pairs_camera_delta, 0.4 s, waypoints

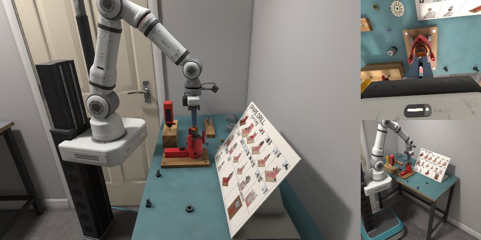R 59 8 933, 5 92 40, -3 40 -92, 8. Camera 564, -5 -92 -39

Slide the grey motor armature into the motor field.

position x=+1 y=+10 z=+4 rotation rx=+0.0 ry=+0.0 rz=-0.1 grip=-8
